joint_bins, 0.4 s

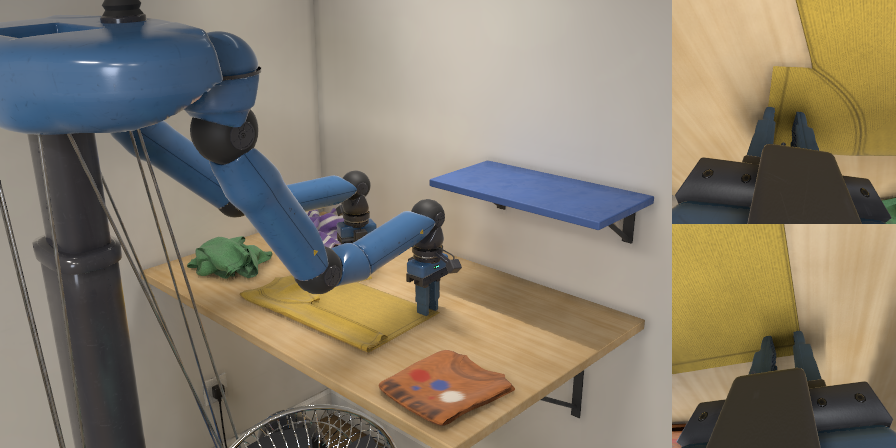R joints 1 25 77 0 -102 -94, 585 -223 18, 0 0 -100, 100 6 0, 24. L joints -15 39 53 0 -92 -103, 636 68 17, 0 0 -100, -89 46 0, 24. Torso joints 622. Base. Camera -617 -1297 815, 62 71 -34, 75 -67 -4

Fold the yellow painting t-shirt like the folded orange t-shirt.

128 128 124 128 131 128 66 128 130 120 128 133 128 65 128 128 128 128
